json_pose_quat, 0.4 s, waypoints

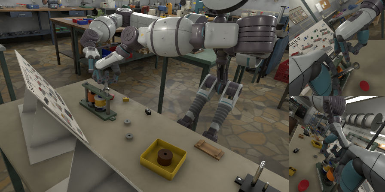R 756 -319 122, 26 37 -89, 52 73 45, 0, tips 30 55 100, 26 60 154, 8 55 93. L 757 -230 118, -2 -3 -100, -82 58 0, 0, tips 24 -44 132, 28 -72 135, 9 -56 78. Base. Camera 1280 443 514, -68 -57 -47, -67 74 7
{"right": {"position": [0.756, -0.319, 0.122], "rotation": [0.071, 0.296, 0.927, 0.221], "gripper": 0.000, "thumb": [0.030, 0.055, 0.100], "index": [0.026, 0.060, 0.154], "middle": [0.008, 0.055, 0.093]}, "left": {"position": [0.757, -0.230, 0.118], "rotation": [0.017, 0.461, -0.887, 0.006], "gripper": 0.000, "thumb": [0.024, -0.044, 0.132], "index": [0.028, -0.072, 0.135], "middle": [0.009, -0.056, 0.078]}, "base": [0.000, 0.000, 0.000]}

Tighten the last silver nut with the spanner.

{"right": {"thumb": [0.030, 0.055, 0.099], "middle": [0.008, 0.054, 0.094]}, "left": {"position": [0.761, -0.227, 0.115], "rotation": [0.002, 0.471, -0.881, 0.035], "thumb": [0.025, -0.051, 0.129], "index": [0.029, -0.063, 0.131]}}
